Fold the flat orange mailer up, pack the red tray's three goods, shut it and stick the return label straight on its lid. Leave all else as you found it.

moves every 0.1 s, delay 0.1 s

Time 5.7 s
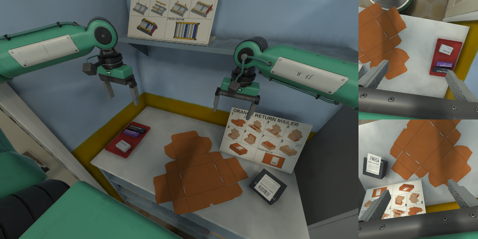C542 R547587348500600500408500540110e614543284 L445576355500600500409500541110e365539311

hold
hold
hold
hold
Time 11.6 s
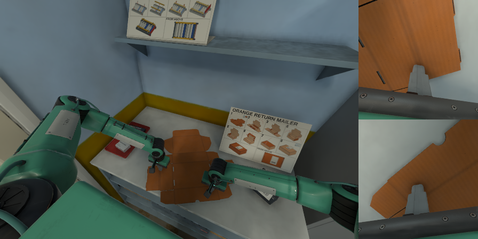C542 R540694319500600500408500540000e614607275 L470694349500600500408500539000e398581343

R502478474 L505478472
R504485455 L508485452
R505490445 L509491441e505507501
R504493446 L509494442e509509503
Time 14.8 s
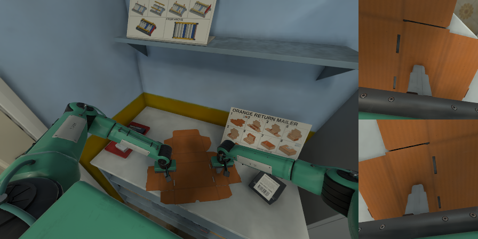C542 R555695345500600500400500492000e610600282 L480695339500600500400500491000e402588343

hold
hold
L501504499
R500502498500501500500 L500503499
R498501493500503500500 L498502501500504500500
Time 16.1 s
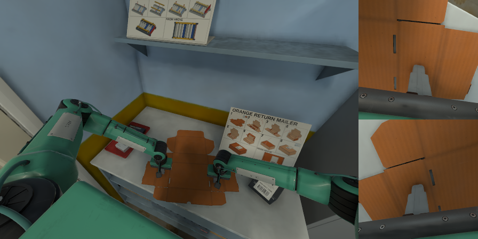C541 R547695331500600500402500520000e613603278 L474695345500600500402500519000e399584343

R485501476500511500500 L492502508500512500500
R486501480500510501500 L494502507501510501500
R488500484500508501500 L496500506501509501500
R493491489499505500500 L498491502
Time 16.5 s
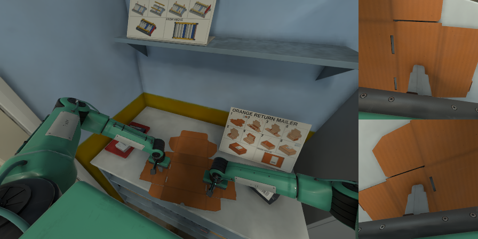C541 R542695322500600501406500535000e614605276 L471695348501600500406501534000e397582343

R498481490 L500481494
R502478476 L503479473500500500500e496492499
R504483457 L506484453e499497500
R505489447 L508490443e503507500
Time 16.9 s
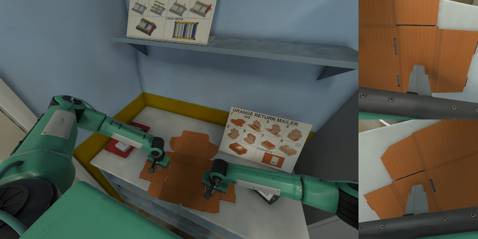C542 R540689314500600500409500540000e617603274 L471689344500600500408500540000e395579341

R505493447 L508494444e506511501
R504496456500499500500 L506497454e508511502
R502498470 L504498467
R501499485500500500500 L502499483
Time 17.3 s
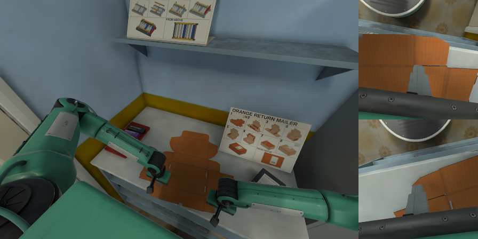C541 R541686293500600500408500540000e625604267 L473687323500600501408500540000e397583342

L501499494
hold
hold
L505504499500497500500
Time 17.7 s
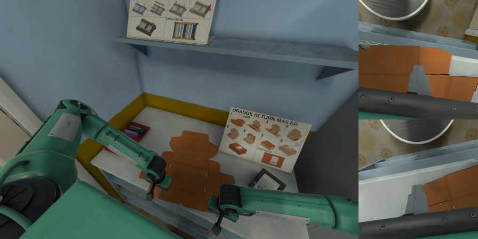C542 R541686290500600500408500540000e626604265 L474686318500600500408500540000e398584342

R502500500500499500500 L510508499500493500500
R508503507500496500500 L514512499500489500500
R515506515500493500500 L514513498500489500500
R521508521500490500500 L509514498500493500500
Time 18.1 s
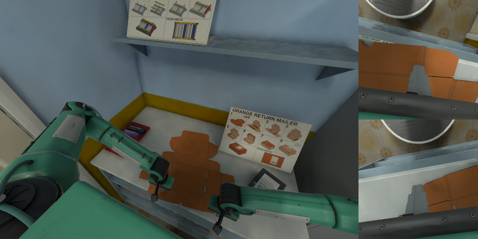C542 R543687291500600500407500537000e627603265 L478690318500600500405500531000e401588343

R522510523500489500500 L503513499
R514513515500493500500 L500510499
R504516505 L500506499
R500516499 L500504499
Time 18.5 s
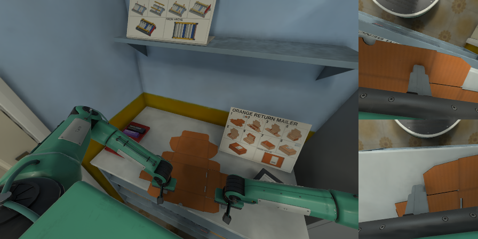C542 R551691300500600500403500525000e628600265 L480695318500600500403500524000e404593343

R499512499
R495506500
R491502502
R491501502
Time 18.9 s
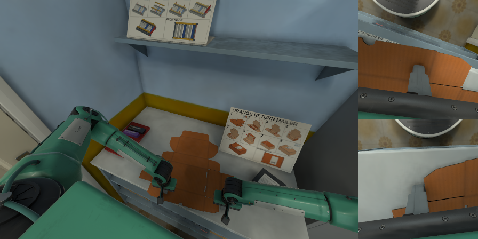C541 R550696300500600500403500525000e626603265 L480695318500600500403500524000e404593343

R493500501
R494496501501500504500
R494490501502500507500
R493485501503500511500
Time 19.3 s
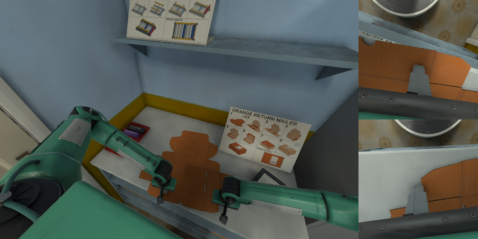C541 R549696300500600500403500525000e626603266 L480695318499600500403499524000e404593343

R492483501504499513500
R492488501503500510500
R494496500
R501508499499500496500
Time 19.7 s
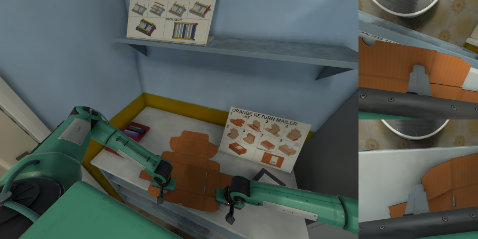C541 R548690301486599504404486524000e631601260 L480695318499600500403499524000e404593344

R506516498497500489500
R504515498497500489500
R500509499498500493500
R496502500500500499500
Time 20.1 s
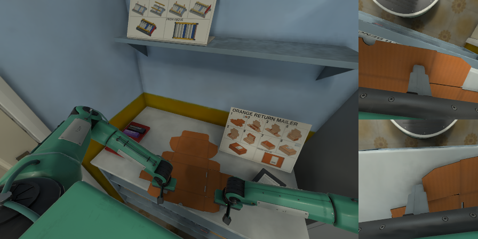C541 R550696300497600501403497525000e628603264 L480695318500600500403500524000e404593343

R494498501501500504500
R493494501503500512500
R492489501505500520500
R490486501506500524500
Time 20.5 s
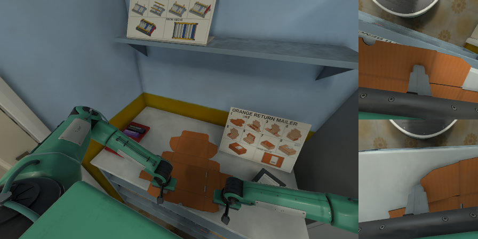C541 R548695301492600502403492525000e628604262 L480695318499600500403499524000e404593343

R486484502506500523500
R481483504504500514500
R475484506
R470490507501500502500
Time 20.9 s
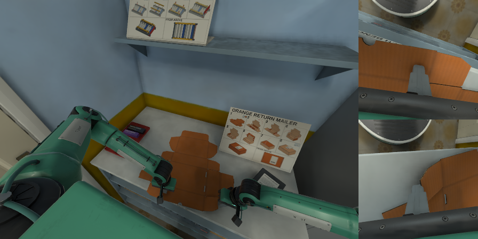C541 R544689302465593509410464523000e635603252 L479695319499600500403499524000e403593344

R471493507500500500500
R473495506500500496500
R475496506499500493500
R476502506498500491500
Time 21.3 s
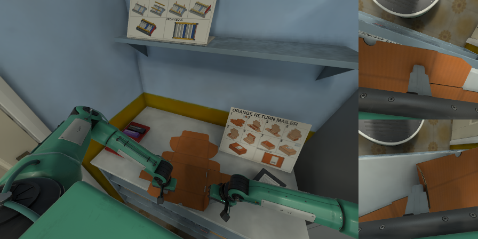C541 R533686305466594509409465523000e629605260 L480695318500600500403500524000e404593343

R478508505497500489500
R483514504497500489500
R488516502498500489500
R493517501498501491500
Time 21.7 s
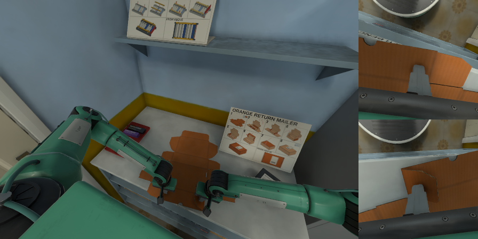C541 R524689307481598505405480524000e616608272 L480695318500600500403500524000e404593343

R496515500498500493500 L499503499
R499509499499500496500 L498495499e499495501
L493486501e492488500
L477483505e475482493
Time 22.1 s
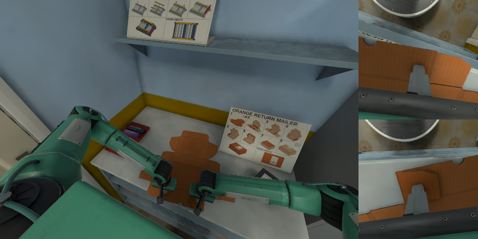C541 R521694307491600502403491524000e608610277 L480695318500600500403500524000e404592343

L459487509e458479484
L451494511e453480478
L451497512e453484473
L461498509e460493472
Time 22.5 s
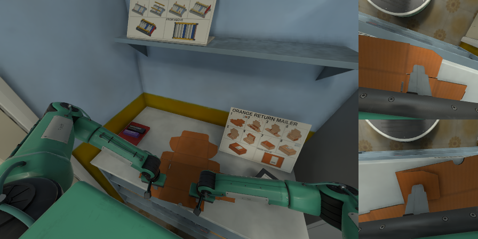C541 R521694307491600502403491525000e608610277 L468690321500600500403500525000e388584337

L473498505e473496479
L486499502e488496491
L496499501
hold
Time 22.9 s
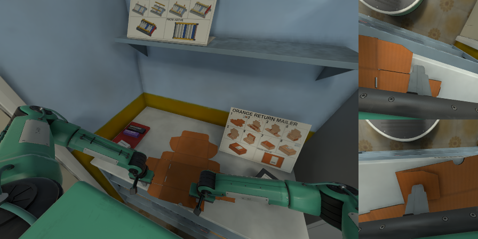C541 R522694308492600502403491525000e609610277 L452689325500600500403500525000e376581328

hold
L500509499
L500518500
L500519500
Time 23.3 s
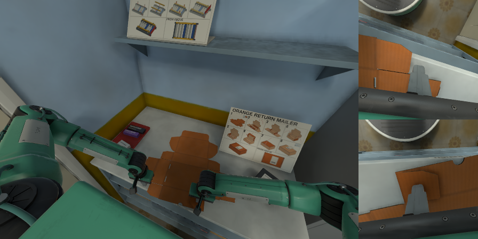C541 R522694308491600502403491525000e609610277 L452690325500600500403500525000e376581328

L501513499
L505506498
L510503497
L510503496
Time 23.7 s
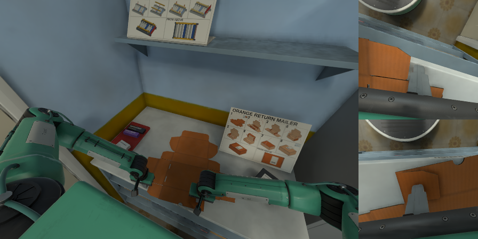C541 R522694308492600502403491525000e609610278 L452696325499600500403499525000e379584330

L508502497
L506497498499500496500
L506491498498500493500
L506486498498500489500
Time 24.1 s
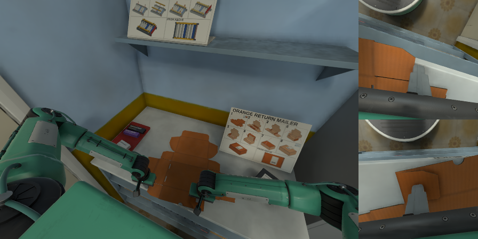C541 R522694307491600502403491525000e609610277 L454696325501600500403501524000e380585330

L507484498498500487500
L507488498498500490500
L504496498
L498507500501500505500e510504508
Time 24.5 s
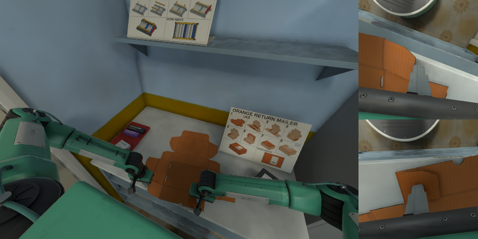C541 R522694308492600502403491525000e609610277 L455691325514599497404515524000e373581325

L493515501503500512500e520509516
L495514501503500511500
L498509500502500506500
L503502498500500501500
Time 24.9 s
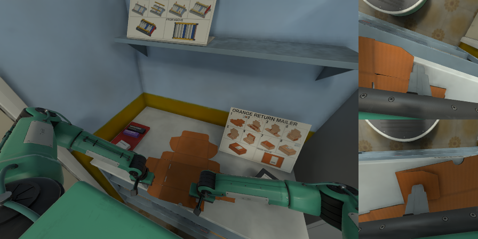C542 R521695307491600502404491525000e608610277 L453696325503600500403503524000e378584329

L506500497499500497500
L508495496497500488500
L508490496495500480500
L510485496494500477500
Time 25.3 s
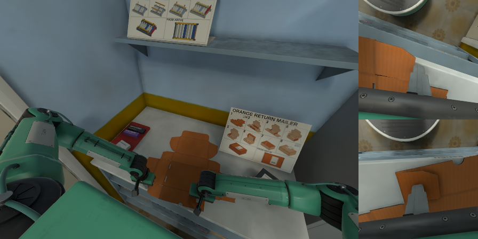C542 R522695307492600502403491525000e609610277 L454696325508600498403508524000e377584328

L513483496495500478500
L519483495497500485500
L526484494
L532488492
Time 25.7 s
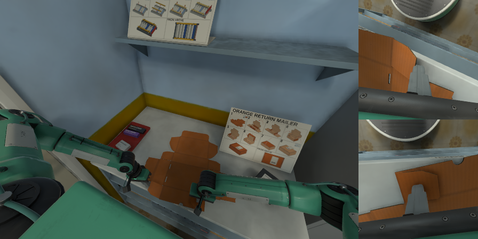C541 R523695308492600502403492525000e610610278 L458690324534594491409535522000e368579320

L531494492e519509517
R500503499 L528495492501500503500e523508521
L525497493502501507500
L524504493502500510500
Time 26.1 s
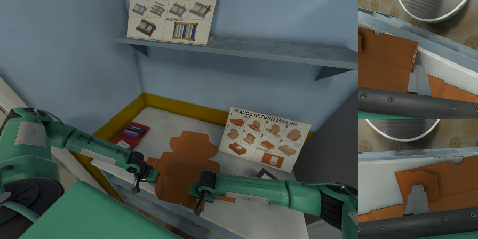C541 R522694307492600502403491525000e609610277 L470686321534594492409535523000e375581327

L521509494503500511500
L516514495503500511500
L512516496503500511500
L507516498503500509500
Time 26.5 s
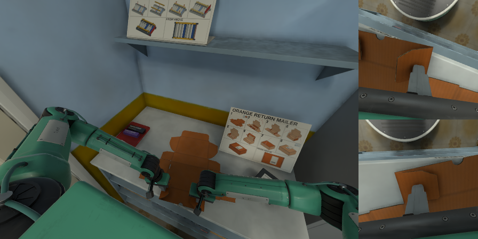C541 R522694307491600502403491525000e608610277 L479689318519598495405520524000e389589336

L504514498502500507500
L501509499501500504500
hold
hold
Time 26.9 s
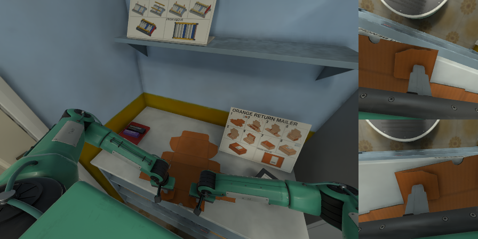C541 R522694308492600502403491525000e608610278 L481694318508600498403509524000e398593340

R504493498501500503500 L496494500499500497500
R509481497501500506500 L491482501498500494500e477483493
R518465496502500506500 L482465504498500494500e465469488
R523457497 L477455509
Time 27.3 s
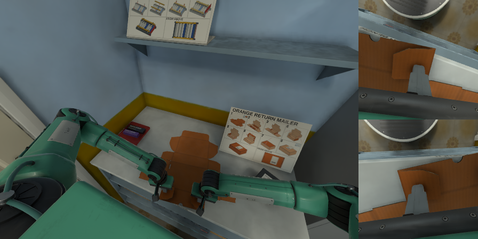C542 R523691306488599503404487525000e613608275 L479691318512599497404513524000e393590338

R520465515499500498500 L481464526501500503500
R514479538497500492500 L486479546503500508500
R508493554497500490500 L492494560503500510500
R504503558498500491500 L494503563502500509500e519493514
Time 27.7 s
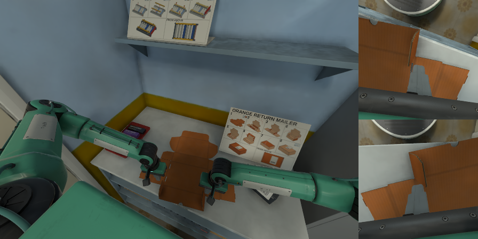C541 R531677315490599503404490525000e618598278 L471677331510600498403510524000e383578335

R504509557499500494500 L494509561501500506500e519496513
R506512555500500497500 L493512559501500503500e516500510
R507515553500500499500 L492514556e514504508
R507517551 L492514553e515506508
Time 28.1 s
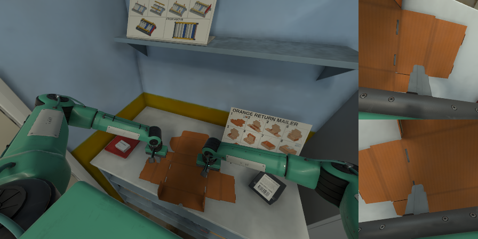C542 R534680339500600500403500525000e604596286 L468680356500600499403501524000e390576339

R506514541 L493512543501500501500
R504509528 L495508529
R503504513 L498503514
R501501502 L500499503
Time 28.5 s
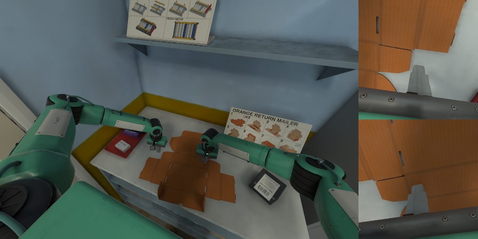C542 R536686356500600499403500525000e593599291 L465685374500600499403500524000e395578341

hold
hold
R501510499 L501507498
R502520499 L501515497
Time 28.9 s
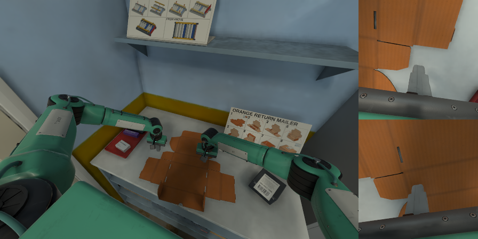C542 R536686358500600500403500525000e592599291 L465686377500600500403500524000e395579342

R502520499 L502518496
R502515499 L502516496
R501510498 L502514497
R500506499 L502511497
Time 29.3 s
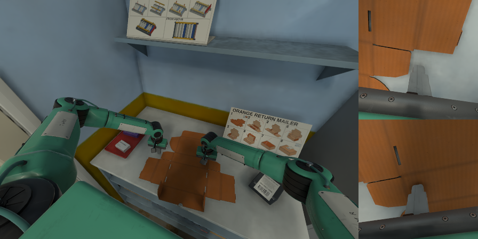C542 R537695358500600500403500525000e589604290 L465693376500600500403500524000e398583342

R500504499 L506506497
L509502497
L509501497e507501503
L506500498500500499500e504499502
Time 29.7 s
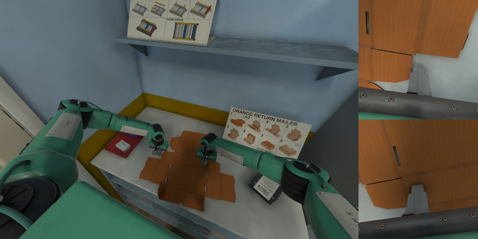C541 R537696359500600500403500525000e589604291 L467696376499600500403499524000e400585343

L505496499500500496500
L505490499499500493500
L506485498498500490500
L507484497497500488500
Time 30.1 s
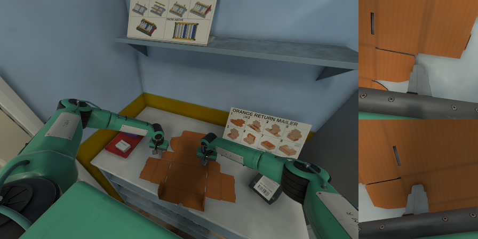C542 R537696359500600500403500525000e589604291 L468695375504600499403504524000e398584343

L507488497497500490500
L505496498
L498507500501500505500
L493516501503500512500
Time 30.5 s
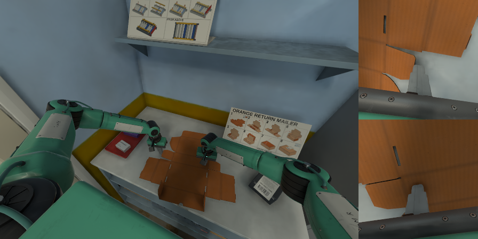C542 R538696359500600500403500525000e589604291 L469691375515599496404516524000e393583340

L495514501503500512500
L499508500502500507500
L504501498501500501500
L506499497499500496500e501498501
